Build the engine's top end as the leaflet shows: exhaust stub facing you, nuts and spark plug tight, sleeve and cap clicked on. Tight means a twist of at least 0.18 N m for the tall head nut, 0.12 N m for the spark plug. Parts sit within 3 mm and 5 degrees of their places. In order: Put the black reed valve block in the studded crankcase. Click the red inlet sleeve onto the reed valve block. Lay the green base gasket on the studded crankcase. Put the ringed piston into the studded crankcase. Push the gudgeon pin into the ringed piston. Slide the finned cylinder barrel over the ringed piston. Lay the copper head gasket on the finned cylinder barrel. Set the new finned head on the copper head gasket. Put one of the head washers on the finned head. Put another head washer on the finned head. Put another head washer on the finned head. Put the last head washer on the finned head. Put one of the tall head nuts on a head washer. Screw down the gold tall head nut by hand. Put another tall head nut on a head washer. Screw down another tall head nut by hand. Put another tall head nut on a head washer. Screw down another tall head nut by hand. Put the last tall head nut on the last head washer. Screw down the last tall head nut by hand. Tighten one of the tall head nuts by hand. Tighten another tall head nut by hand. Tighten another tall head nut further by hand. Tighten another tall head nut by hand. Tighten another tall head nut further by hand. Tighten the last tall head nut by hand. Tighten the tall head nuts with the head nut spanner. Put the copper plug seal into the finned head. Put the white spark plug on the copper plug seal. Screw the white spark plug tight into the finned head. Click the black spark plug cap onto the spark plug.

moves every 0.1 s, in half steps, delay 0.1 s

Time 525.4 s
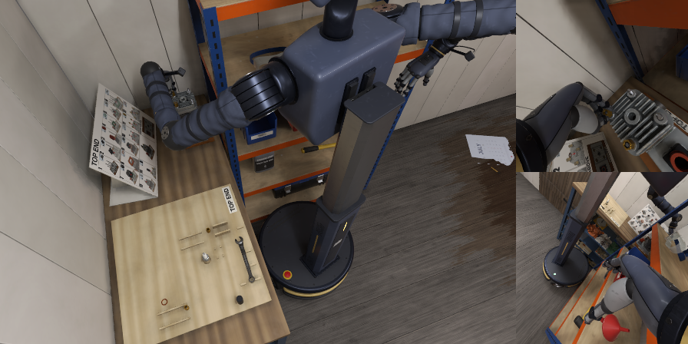C556 R645723493500600500412500452096t515488623i521606624m504606625r487607622l472604602e668623451 L403737512500600500510500401000t514461623i529446627m506456621r490457556l478458551e434692415

hold
Lt505473487i492521491
L508502506500506500500
L506502507500524500500
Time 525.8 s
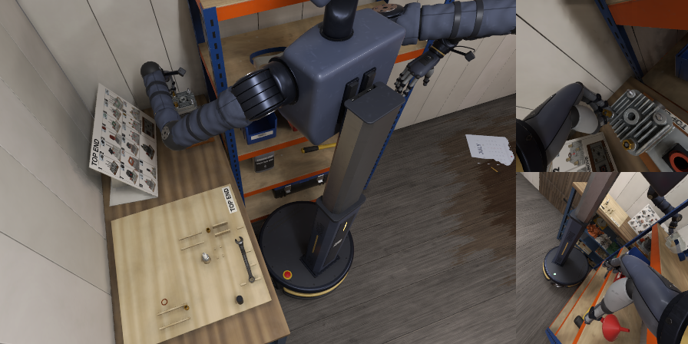C556 R645723493500600500412500452096t515488623i521606624m504606625r487607622l472604602e668623451 L403737512500600500510500400000t514461623i526444627m506456621r490457556l478458551e434692415

L504502509500542498500
L505502511500550498500
L507502511500546500500
L506502509500528500500
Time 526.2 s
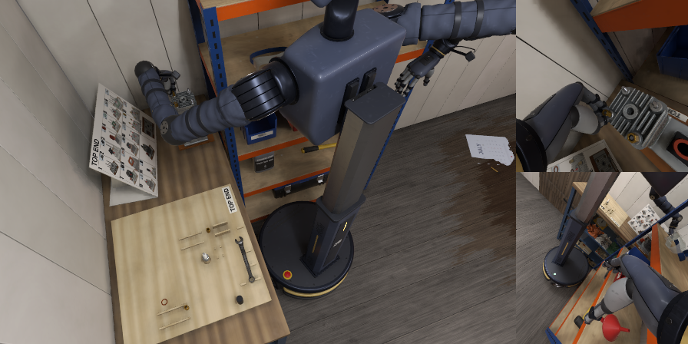C556 R646723493500600500412500452096t515488623i521606624m504606625r487607622l472604602e668623451 L403737512500600500484500401000t515462624i523442627m506457621r490457556l478458551e433689420

L506502509500512500500
L506502507
Lt503472487
hold
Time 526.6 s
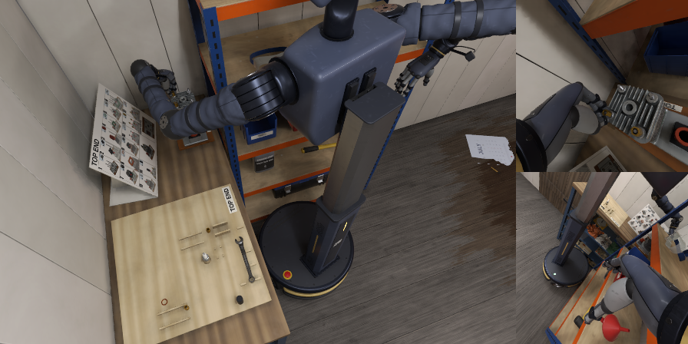C556 R646723493500600500412500452096t515488623i521606624m504606625r487607622l472604602e668623451 L403737512500600500471500404000t514462624i523442627m506457621r490457556l478458551e433687422

hold
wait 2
Lt502472487
hold
hold
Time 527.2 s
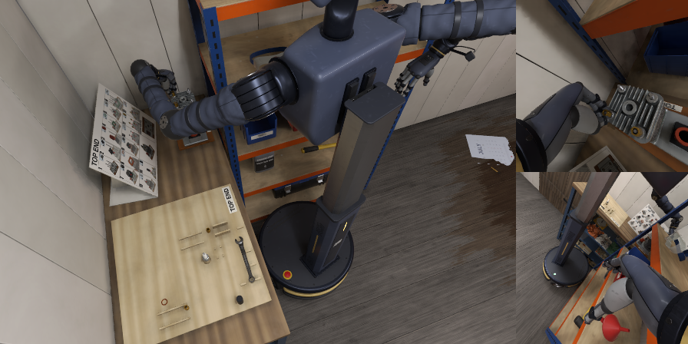C556 R646723493500600500412500452096t515488623i521606624m504606625r487607622l472604602e668623451 L403737512500600500471500404000t514462624i523442627m506457621r490457556l478458551e433687422

hold
hold
L506502509500520500500t501472487
L506502509500542500500
L507502511498550500500
